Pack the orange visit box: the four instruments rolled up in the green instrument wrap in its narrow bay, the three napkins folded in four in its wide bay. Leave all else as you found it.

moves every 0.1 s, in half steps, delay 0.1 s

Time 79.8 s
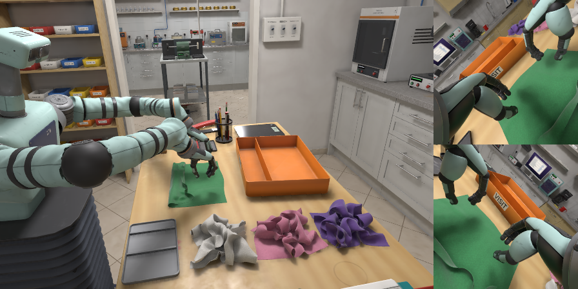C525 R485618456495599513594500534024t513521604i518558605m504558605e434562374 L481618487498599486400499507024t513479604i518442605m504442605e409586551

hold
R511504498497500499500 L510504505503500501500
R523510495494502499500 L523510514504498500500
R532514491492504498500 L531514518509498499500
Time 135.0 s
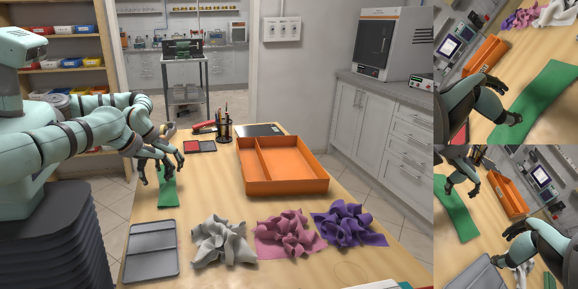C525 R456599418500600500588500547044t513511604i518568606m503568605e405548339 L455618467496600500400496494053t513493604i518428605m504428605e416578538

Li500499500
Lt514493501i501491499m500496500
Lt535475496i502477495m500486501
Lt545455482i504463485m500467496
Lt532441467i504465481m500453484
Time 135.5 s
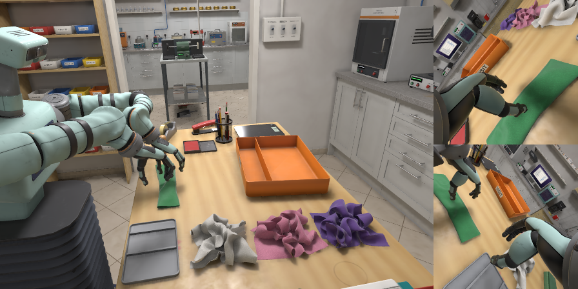C525 R456598418500600500588500547044t513511604i518568606m503568605e405548339 L455618467496600500400496494053t537480604i519412603m503418606e416578538

Lt498439461i503477483m500460480
Lt486459472i501489490
Lt486481488i500495494m500492492
Lt492495497i500497497
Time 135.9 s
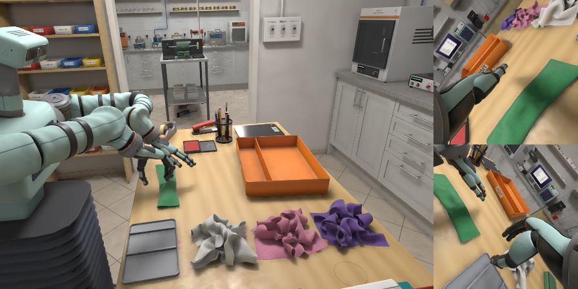C525 R456598418500600500588500547044t513511604i518568606m503568605e405548339 L455618466496600500400496494028t554418566i522383585m503374588e416578538

L496498500
L487502499501498494500t498499500
L477510498501496487500
L465516497501496483500
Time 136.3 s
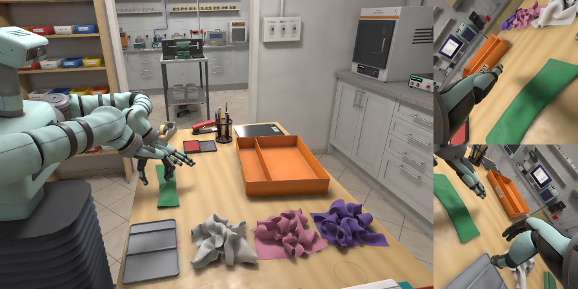C525 R456599418500600500588500547044t513511604i518568606m503568605e405548339 L454619466499600500400499492025t547413563i522379582m503372586e416578538

L456522495503494479500
L456526495504494476500e506518487
L461524494502494477500t501500500
L465524494502494477500
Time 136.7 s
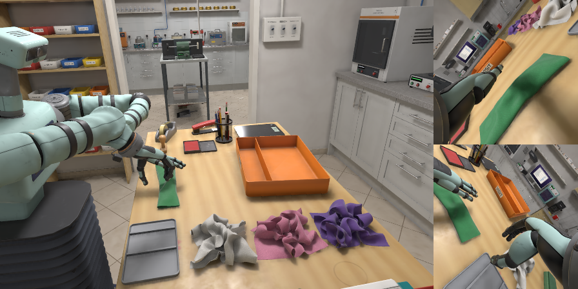C525 R456599418500600500588500547044t513511604i518568606m503568605e405548339 L446624465516599502402516489025t547413563i522380582m503372586e416580537

L469524496503494479500
L472524497503496482500t498499500
L475522497503496482500t497499500
L476522496504496483500e501540476
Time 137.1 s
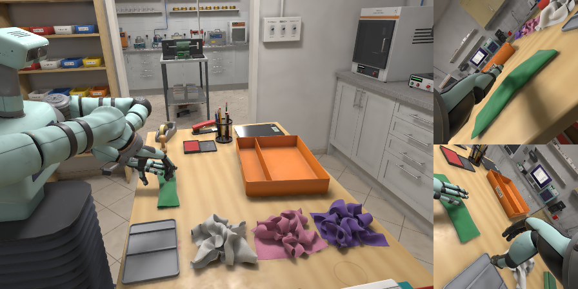C525 R456598418500600500588500547044t513511604i518568606m503568605e405548339 L440630464531595505406531485025t547413563i522380582m503372586e418583531

L478522495502496485500t499500500e474628493
L485518498501496487500t501500500e457648504
L490514504502496489500e465598501
L492506503t501500500e482542497
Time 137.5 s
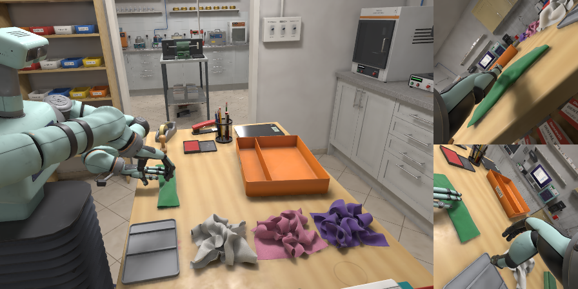C525 R456599418500600500588500547044t513511604i518568606m503568605e405548339 L437634463539592507410540483024t545412563i522380582m503372586e414603529

hold
Lt501500500
hold
Lt499500500
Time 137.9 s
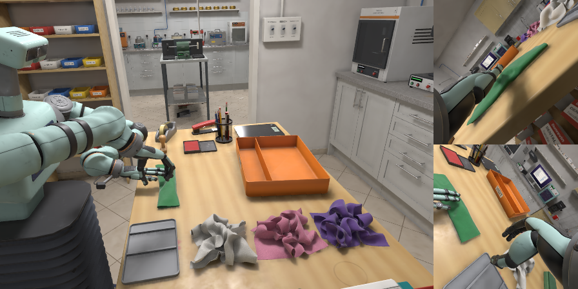C525 R456599418500600500588500547044t513511604i518568606m503568605e405548339 L437635463542590508411543483025t547413563i522380582m503372586e411609529

L497498502t498499500
L497500502t497499500e496508500
L497500502t496498500e492514503
L496502500t499500500e494510502
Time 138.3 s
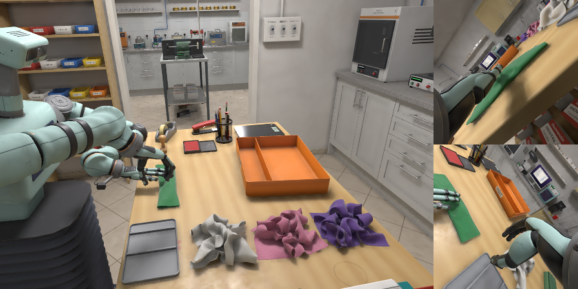C525 R456599418500600500588500547044t513511604i518568606m503568605e405548339 L437636463542590508411543483024t545412563i522380582m503372586e411610529

L496504500t501500500e496508500
L496504500t505502500e497508502
L497504502t504501500e497508502
L497504502t501500500e497506502
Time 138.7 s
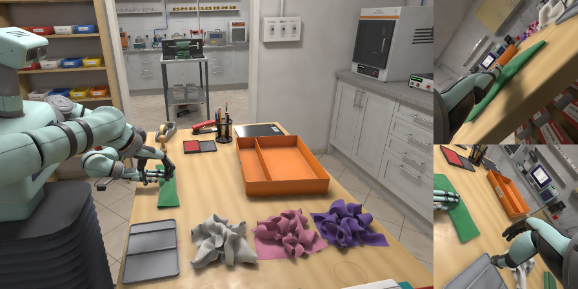C525 R456599418500600500588500547044t513511604i518568606m503568605e405548339 L437637463542590508411543483024t546413563i522380582m503372586e409613529

Lt501500500e496506500
L496500500
hold
Lt499500500
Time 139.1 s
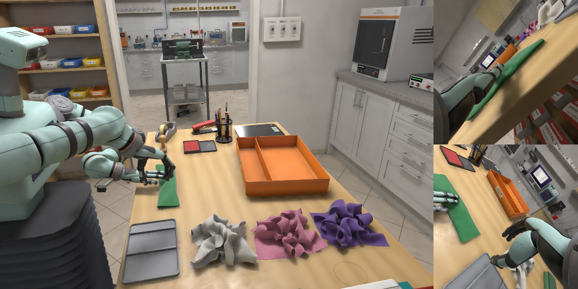C525 R456598418500600500588500547044t513511604i518568606m503568605e405548339 L437638463542590508411543483025t549414562i522380582m503372586e408615529

hold
Lt498499500
Le498500501
L498500501499500503500t498499500
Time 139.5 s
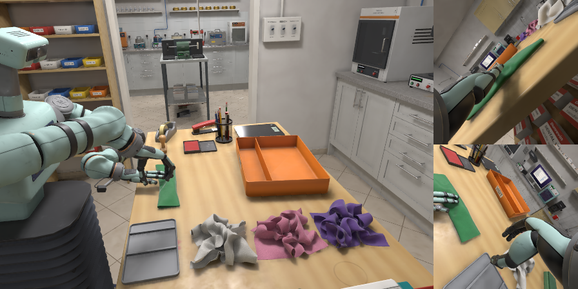C525 R456599418500600500588500547044t513511604i518568606m503568605e405548339 L437638463542590508411543483025t548413563i522380582m503372586e408615529

L498502501e497504502
L498502501t501500500e494508502
L498502501t501500500e497506502
L498502501
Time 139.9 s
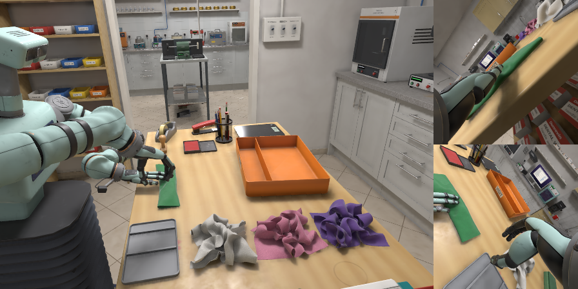C525 R456599418500600500588500547044t513511604i518568606m503568605e405548339 L437639463541591508411542483025t547413563i522380582m503371585e407617529

Lt501500500
Lt499500500
Lm501501502
Lt499500500
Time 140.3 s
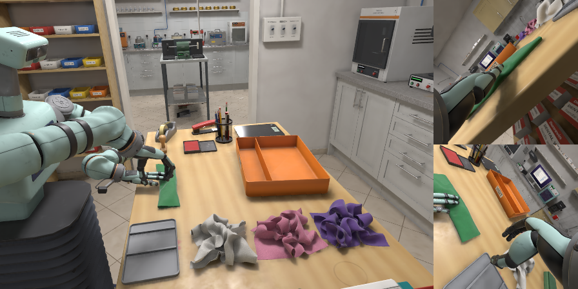C525 R456598418500600500588500547044t513511604i518568606m503568605e405548339 L437640463541591508411542483026t548413562i522379581m503370584e406618530

Li500501501m501502503
L499498503t499499500
L502498503e499498503
L507498503i500502501m500503503e500498504
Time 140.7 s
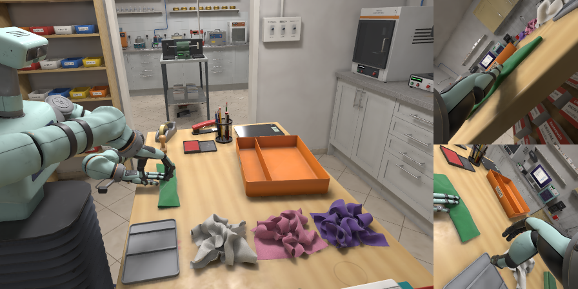C525 R456598418500600500588500547044t513511604i518568606m503568605e405548339 L438640464541591508411542483025t547413562i522379581m504370585e406617530

L509500504e503492505
L512500504t501500500e504490507
L512498504m499501502e503492505
L512498504i500501501m499499499e503494505
